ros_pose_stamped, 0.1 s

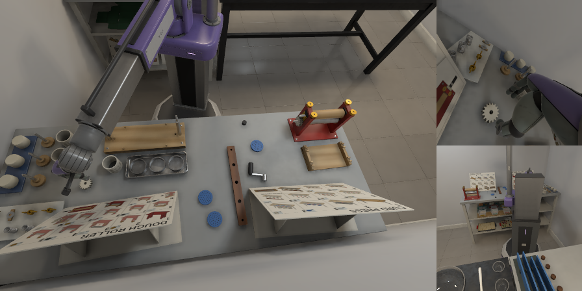R 787 -189 937, 0 1 -100, -6 -100 -1, 57, tips 15 12 122, 23 84 123, 6 84 123, -9 31 78, -18 32 70. Base. Camera 933 317 1705, -44 -1 -90, -16 98 7
pose: {position: {x: 0.7867, y: -0.1885, z: 0.9367}, orientation: {x: -1.000, y: 0.028, z: 0.001, w: 0.005}}
gripper: {position: 0.0573}
thumb: {thumb_x: 0.0152, thumb_y: 0.0116, thumb_z: 0.1215}
index: {index_x: 0.0235, index_y: 0.0837, index_z: 0.1230}
middle: {middle_x: 0.0063, middle_y: 0.0841, middle_z: 0.1228}
ring: {ring_x: -0.0087, ring_y: 0.0315, ring_z: 0.0782}
little: {little_x: -0.0183, little_y: 0.0323, little_z: 0.0700}
base: {forward: 0.0000, left: 0.0000, turn_left: 0.000}

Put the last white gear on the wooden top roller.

pose: {position: {x: 0.7869, y: -0.1892, z: 0.9194}, orientation: {x: -1.000, y: 0.027, z: 0.001, w: 0.002}}
gripper: {position: 0.0574}
thumb: {thumb_x: 0.0153, thumb_y: 0.0118, thumb_z: 0.1215}
index: {index_x: 0.0234, index_y: 0.0833, index_z: 0.1230}
middle: {middle_x: 0.0063, middle_y: 0.0842, middle_z: 0.1228}
ring: {ring_x: -0.0089, ring_y: 0.0313, ring_z: 0.0777}
little: {little_x: -0.0178, little_y: 0.0326, little_z: 0.0698}
base: {forward: 0.0000, left: -0.0002, turn_left: 0.000}
